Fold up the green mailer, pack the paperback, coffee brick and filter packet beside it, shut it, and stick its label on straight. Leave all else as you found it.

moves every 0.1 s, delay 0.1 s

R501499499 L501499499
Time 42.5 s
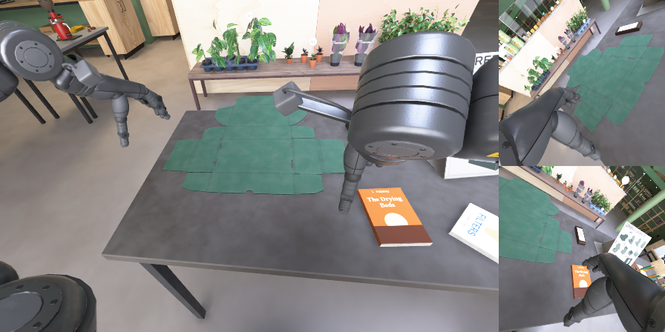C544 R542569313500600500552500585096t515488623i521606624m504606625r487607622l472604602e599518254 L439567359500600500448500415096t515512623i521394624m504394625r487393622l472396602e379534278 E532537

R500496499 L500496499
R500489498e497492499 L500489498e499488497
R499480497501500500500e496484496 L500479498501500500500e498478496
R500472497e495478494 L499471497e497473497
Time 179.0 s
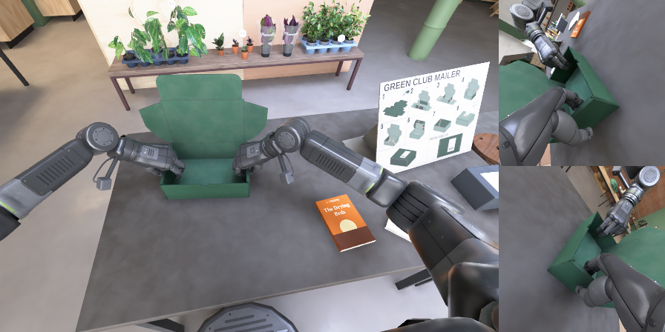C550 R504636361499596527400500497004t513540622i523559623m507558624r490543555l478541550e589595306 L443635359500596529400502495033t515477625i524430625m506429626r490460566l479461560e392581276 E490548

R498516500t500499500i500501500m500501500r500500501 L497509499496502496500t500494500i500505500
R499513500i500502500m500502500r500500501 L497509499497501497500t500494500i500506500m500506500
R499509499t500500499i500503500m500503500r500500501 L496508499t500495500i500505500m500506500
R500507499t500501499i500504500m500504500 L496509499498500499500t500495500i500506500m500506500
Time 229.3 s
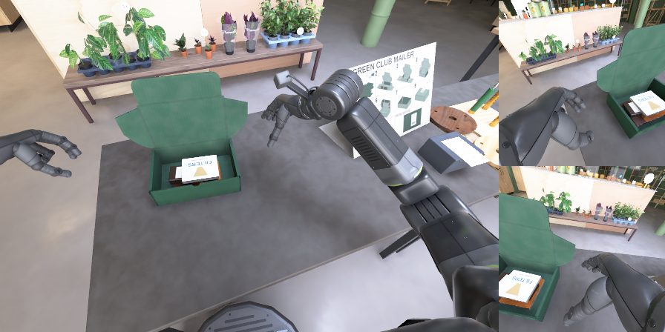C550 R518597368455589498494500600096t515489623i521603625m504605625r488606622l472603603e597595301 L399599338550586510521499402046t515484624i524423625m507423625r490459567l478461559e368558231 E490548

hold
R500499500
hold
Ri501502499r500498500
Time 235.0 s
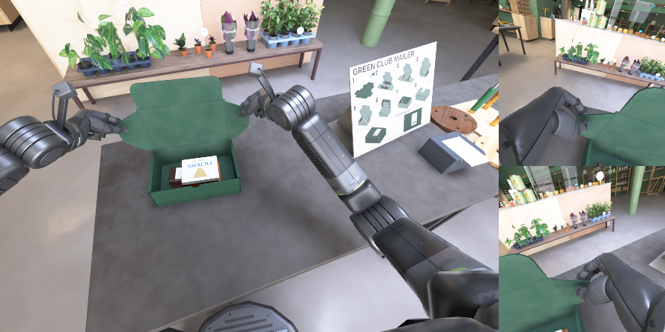C550 R500597383432568528538500593000t514540623i523551624m507555626r490540560l479540554e574605302 L420597366549568554573501432000t514461623i523449624m506445625r490460561l479461555e377573254 E490548

R483502473502520504500e472515487 L528501483504480497500i498506498r500499497l500500498
R479503475502520504500t503513495i498492497l500501498e475507495 L530502487504480497500
R478504478502520504500m499492497r500501499e479501501 L530504490504480497500
R478506481503518505500e480500501 L530506493505482497500i498509497m500505498r500499498l500499499
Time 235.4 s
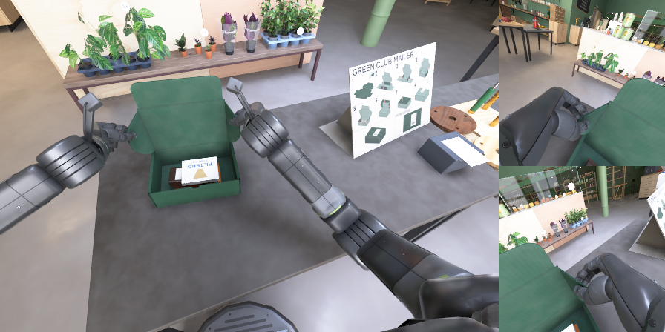C550 R496598376439564546559499581000t516539624i524554625m506552624r490541557l478541552e565611298 L427598361537564567588501452000t515461623i523447625m505448624r490459558l479461553e381580257 E490548

R481509481504513506500t499515494i499491497m499494497r500501499l500501499e482506494 L527508492506486497500
R487514479504506505500e493512486 L520513487506493497500t500486495i499508497m500503499r500499499l500499499
R493519477503501504500 L515518482505499498500
R497523477502498503500t497514495i497489496r499502499 L511522480503502498500t498486495i498510496r499498499l500499499
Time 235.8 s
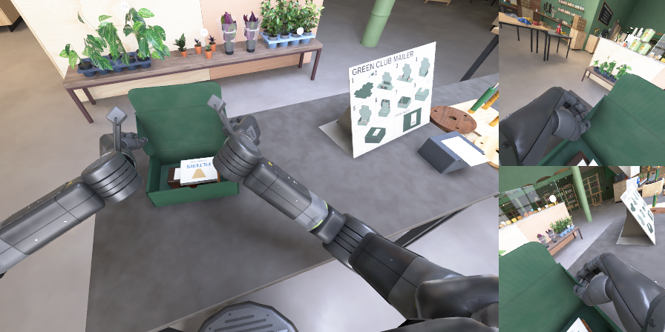C550 R491600369446556563575499566001t518539624i525557626m506553625r490542556l478542551e559613296 L434600356523556580596501472001t517462624i524444626m505448625r490458556l478460552e388589263 E490548

R499526479501496503500 L509526482502503498500
R500531481501496502500 L506530483502503498500e496508481
R501534484501496502500e516515473 L505533485502504499500
R501534488501496502500 L504533489502504499500
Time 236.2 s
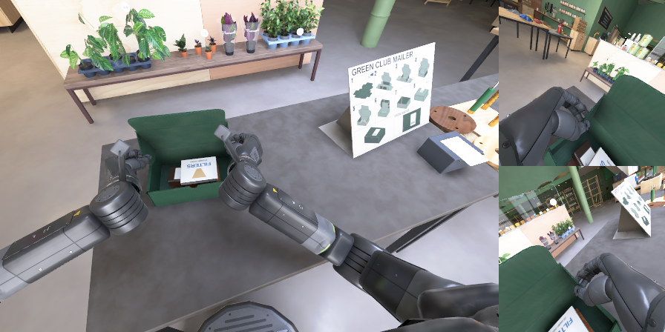C550 R493608362444551565575499566002t515539624i524557626m506554626r490543556l478542551e565619288 L436609349524551583596501471002t516462624i524443626m505447625r490457556l478459551e387593257 E490548

R500529492500496502500 L504527492502504499500
R500519496 L504517496
R499510500499497501500 Li498511496m500506497l500499500
hold
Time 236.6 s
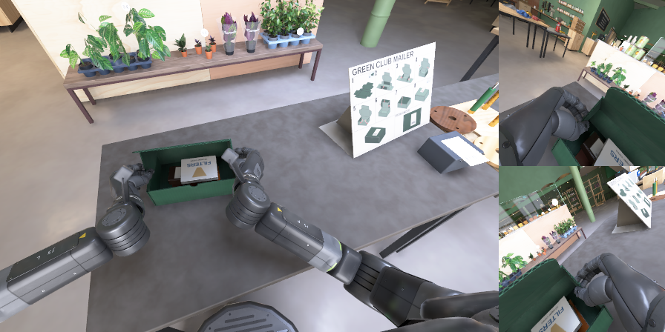C550 R494616358441548565574499568003t514538624i524557626m506554626r490543556l478542551e570623280 L436616346527547584595501469002t515462624i524444626m505447625r490457556l478459551e387596250 E490548

hold
Rt501515495i497487495 L504501502t501488496i498510497m500505497
L503500503t500495499i499504499m500502499
L504499503t500501500i500499500m500499500
hold
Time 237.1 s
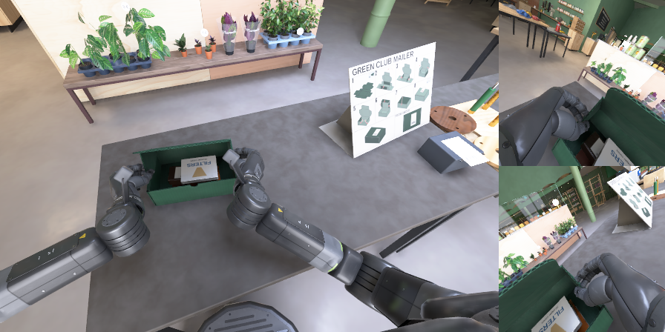C550 R494616358440547565573499568003t514538624i524557626m506554626r490543556l478542551e570623279 L436617346527548584595501469002t515462624i524444626m506447625r490457556l478458551e387596250 E490548

L503498502t500501499i500498499m500497500
L502497500t500502500i500498500m500497500
L502494489t500504500i500495500m500494500r500500501
Rt502515495i497486495 L501492477499501500500t500510500i500490499m500488500r500501502l501502503
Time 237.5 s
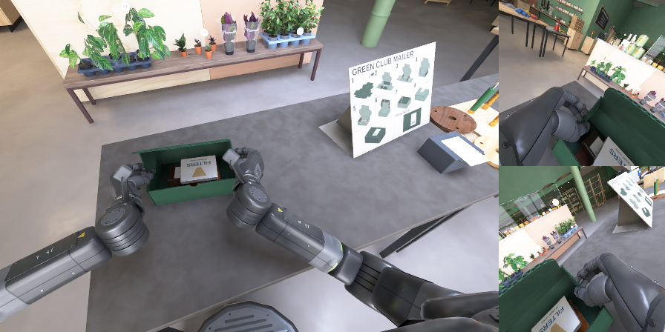C550 R494616358440547565573499568003t514537624i524557626m506554626r490543556l478542551e570623279 L436616345528548583595500468007t515465624i524441626m506444625r489457556l478458551e386596250 E490548

L496489471496504501500t500515500i500487499m500484500r500502506l501503505e482482482
L488488473493507502500t500518500i499482499m500482500r500501504l501501503
L479485480488512503500t500518500i500484500m500483500r500502506l501501506
L473484487483516504500t501511500r500501505
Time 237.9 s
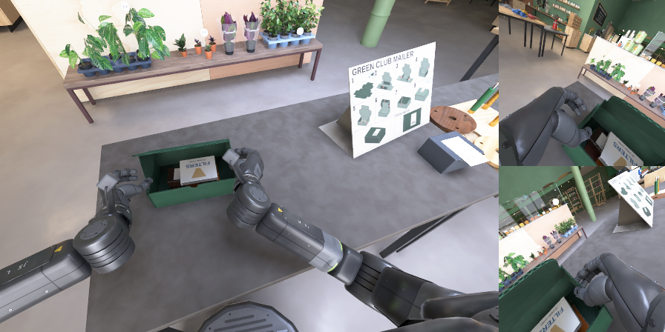C550 R494616358440547565573500568002t515537624i524556626m506553626r490543556l478542551e570623279 L435612336531552580593500464037t514479624i524426625m506428625r490458560l478460555e380590244 E490548

L472479493481518505500i500496500
Ri497486494 L476475497482519507500
L483469503484519509500r500500501
L489465509485519510500
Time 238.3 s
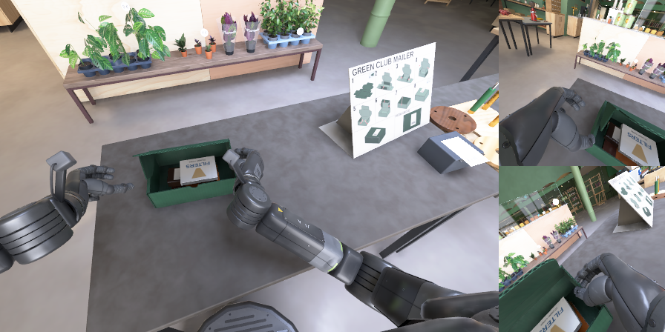C550 R494616358440547565573499568002t515537624i524556626m506553626r490543556l478542551e570623279 L425606331542570557583495444058t515490624i524417625m506417625r490459565l479461559e371569234 E490548

L494463514485519511500
L497462515485520512500
Ri496486494m500494497 L500462516486520514500
L506463516488520514500e509489542
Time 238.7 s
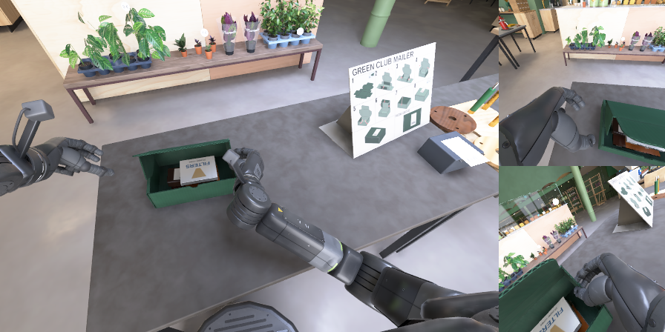C550 R494616358440547565573500568002t515537624i525555626m505553625r490543556l478542551e570623279 L422594334543584534570494429058t515490624i524417625m506417625r490460566l479461559e370562239 E490548

L517469516491519514500
L528475516494517514500
L541482516498514515500
L551484518501513516500
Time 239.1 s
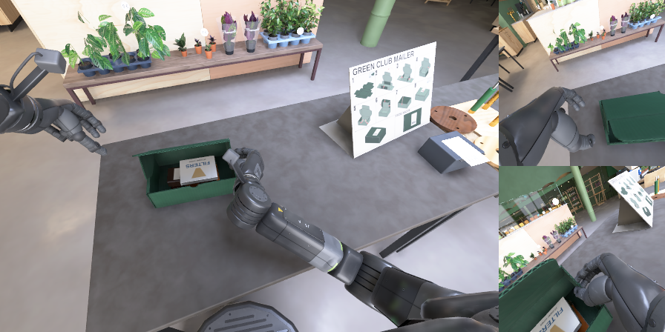C550 R494616358440548564573500568002t515537624i524555626m506553625r490543556l478542551e570623279 L426580339530595510548494412058t515490624i524417625m506417625r490460566l479461559e374559256 E490548

L557487519502513516500
L557491518503513515500e536489550
L555500517504511513500e535492542
L553510515506509511500
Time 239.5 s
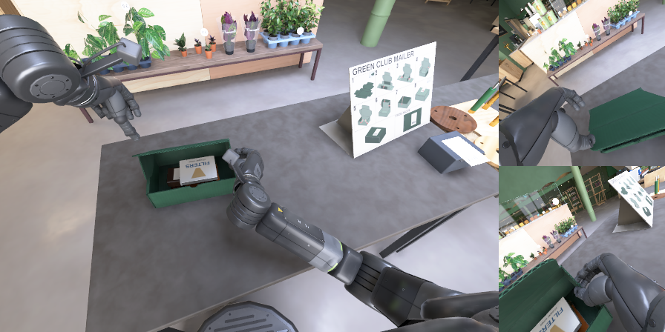C550 R494616358440548564573500568002t515537624i524555626m506553625r490543556l478542551e570623279 L446575346511599507532503405058t515490624i524417625m506417625r490460566l479461559e386556277 E490548

L553519514507507509500
L550521513507506508500
L533514508505503505500
L514506503
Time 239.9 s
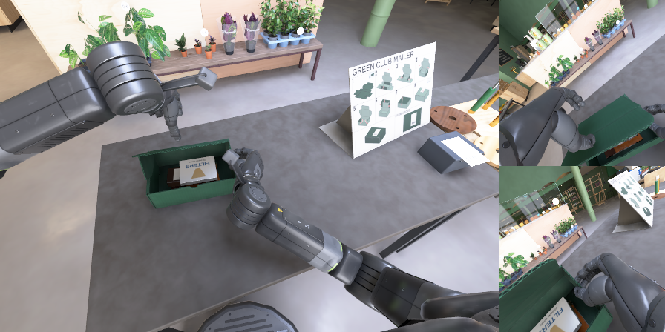C550 R493616358440548564573500568002t515537624i524555626m506553625r490543556l478542551e570623279 L465582353499599515520515403058t515490624i524417625m506417625r490460566l479461559e401557291 E490548

L501500500501500500500
hold
L499499499
hold
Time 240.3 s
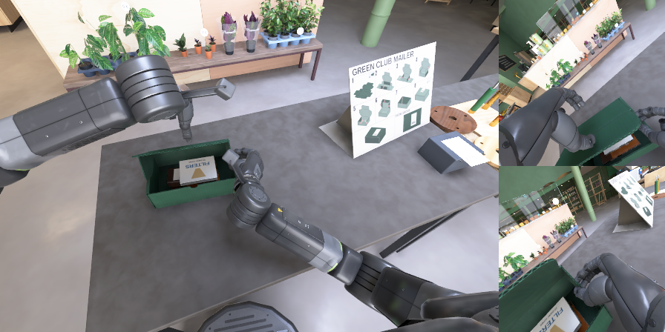C550 R493616358440548564573500568002t515537624i524555626m506553625r490543556l478542551e570623279 L469583354497599517519517403058t515490624i524417625m506417625r490460566l479461559e403558292 E490548

hold
L499499500
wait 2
L500500499
Ri497485494m500495498
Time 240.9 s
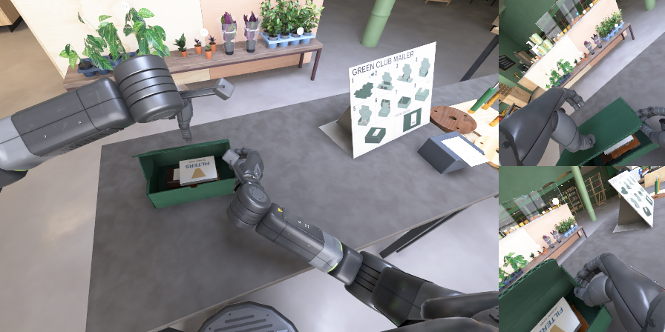C550 R493616358440548564573500568002t515537624i524555626m506553625r490543556l478542551e570623279 L468583354497599517519517403058t515490624i524417625m506417625r490460566l479461559e403558292 E490548

hold
R499502499t500508497i498493497m500497499 L500499499
R499500499t499500500i499500500m499500500 L500500497501499500500
R499499500t499499500i499501500m500501500 L500501495501498500500
R499498500t500499500i499501500m500502500 L501502494501497500500
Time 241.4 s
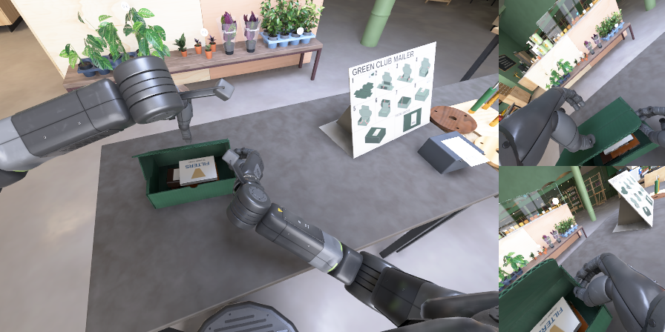C550 R493617358440548564573500568002t516537624i525555626m506553625r490543556l478542551e570623279 L468583353497599517519517403058t515490624i524417625m506417625r490460566l479461559e403558292 E490548

Rt500498500i499502500m500503500 L501502494501497501500
R500498499t500498500i499502500m500504500 L502502494
R503496493t500492500i500511500m500511500r500498504l500499503 L501501495500498500500
R508492483t500487500i500513500m500515500r500499504 L501500497t499501500
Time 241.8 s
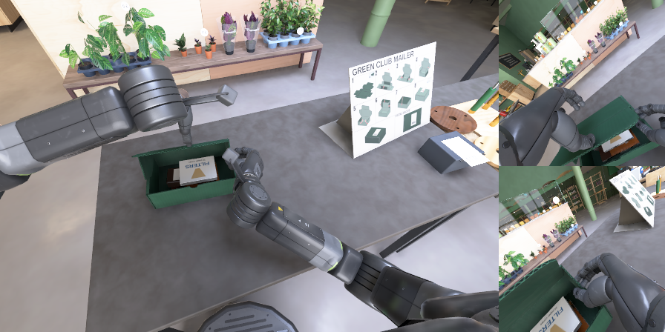C550 R493616358440548563572500569008t515534625i524558626m506556625r490543556l478542551e570622279 L469584351495598518523519404057t516489624i524417625m506417625r490460566l479461559e403559292 E490548

R511491477500499500500t500483500i499515499m500516500r500498507l501498506
R511492478500497500500t500481500i500517499m500518500r500500504l500499503e517501492
R508497487501492502500t500481500i500518500m500519500r500500504l500500503e527496496
R504502499503484504500t500481500i500518500m500519500r500500502l500500502
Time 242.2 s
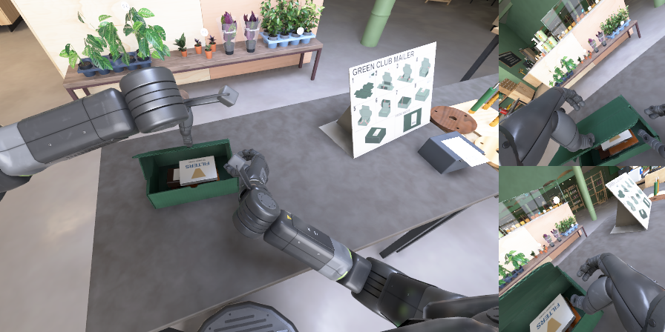C550 R496614352439549563572500570036t515520625i523572626m506571625r490541561l478540555e574623276 L469585351496598518524519405057t515488624i524417625m506417625r490460566l479461559e404559292 E490548

R502506508503478506500t500489500i500512500r500500502 Lt500503500
R501507511503476507500r500500502
R500507513503475507500l501500501
R500506513504475507500r500499501e539473514
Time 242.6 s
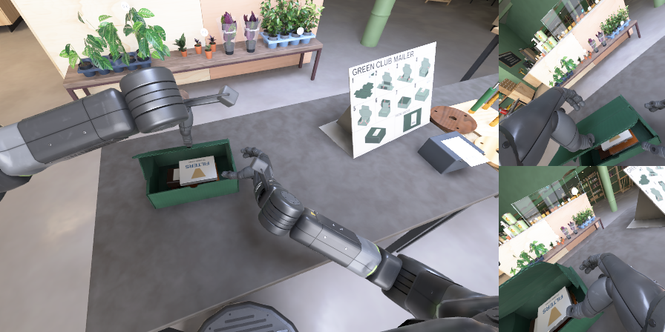C550 R497615352422542546551502586077t515500625i524593626m506592626r490541564l478540558e589618277 L469585351496598518524519405057t515489624i524417625m506417625r490460566l479461559e404559292 E490548

R499507515504476506500r500499501 Lt500503501e499497500
R499510516503478506500l500499501
R497515520502483505500
R496522524 Lt501503500
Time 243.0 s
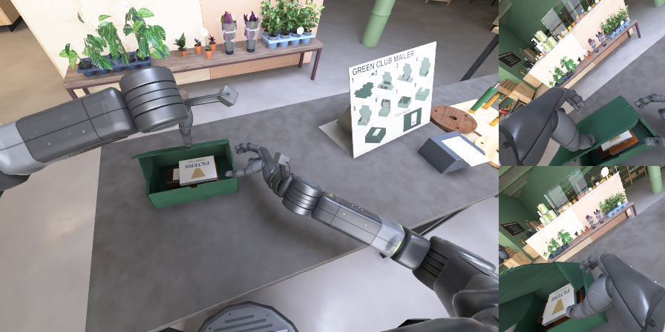C550 R496618356409534523525501597078t515500625i524593626m506593626r490540566l479540559e601608282 L469585351496598518524519405058t514489624i524417625m506417625r490460566l479461559e403558292 E490548

R495521522 L500504495501500500500
R496513512l501500500 L502511489502500501500
L503517484502500501500
L504519482502500501500
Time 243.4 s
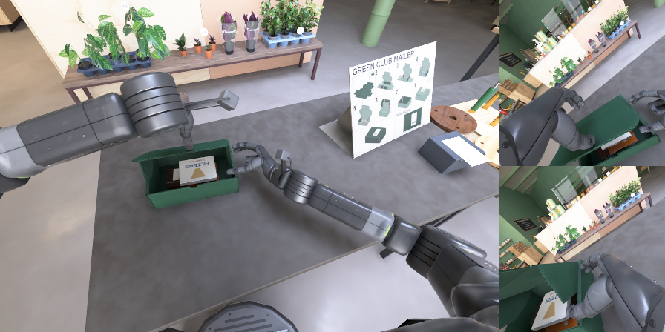C550 R494625364406531513514500599078t515500625i524593626m506593626r490540566l478539560e598607286 L469586350496598519524519405059t515491625i524417625m506417625r490460566l479461559e403559292 E490548

L504520484503500500500
Rt499500500 L503521487504500501500
L502524491504500501500
L500526495504500501500e500512496
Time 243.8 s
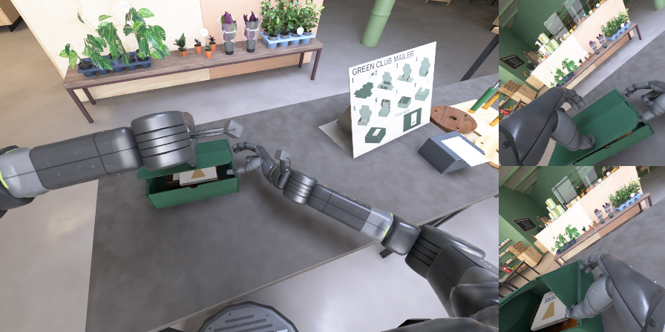C550 R494626364406531513514500599078t515499625i524593626m506593626r490540566l479539560e598608287 L471594344495597523523524406058t515489625i524417625m506417625r490460566l479461559e403564291 E490548

Rt499501499 L499526500506500501500
Rt499502499 L498525505509500502500
L497523510509500503500t501503499
L496519515506500502500
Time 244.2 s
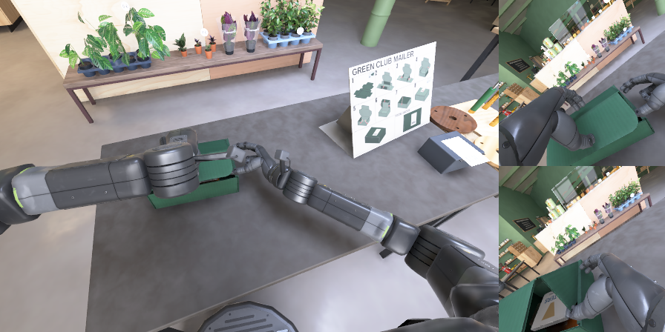C550 R494626364406531514514500599078t515500624i524593626m506593626r490540566l479539560e598608287 L471602344493596529523530407057t515489625i524417625m506417625r490460566l479461559e402569289 E490548

Rt499500500 L495516519499500500500
L493514523489500497500
L494510521486500497500
L496505513t501497501
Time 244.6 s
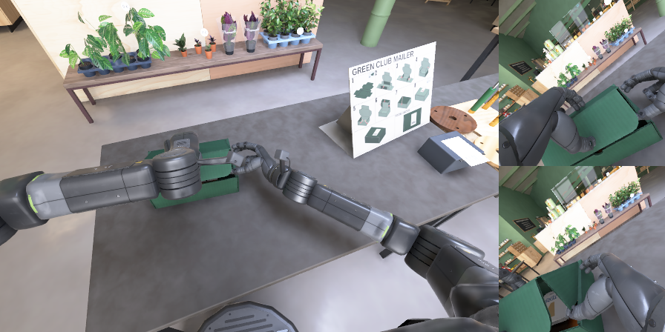C550 R494626364406531514514500599077t515501624i524593626m506593626r490540566l479539560e597608287 L469609349492594532522533408062t515494623i524417625m506417625r490460566l479461559e402572288 E490548

Rt499499500 L498502505498500499500t501496501m501500500
L499500501i500501500
Lt500490500i500503500m500502500r500500499l500500499
R501499500t499498501 Lt500489500i500504500m500503500r500500497l500500498
